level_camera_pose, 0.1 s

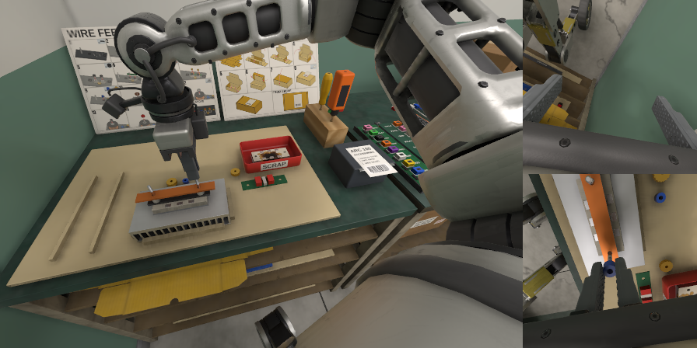R -135 265 279, 0 100 0, -23 0 97, 15. L -313 163 -289, 0 100 0, -86 0 -51, 110. Base. Head -30 45. Camera 408, 0 70 71, 100 0 0
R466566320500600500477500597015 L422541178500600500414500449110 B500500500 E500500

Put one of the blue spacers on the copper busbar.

R466567320500600500477500597000
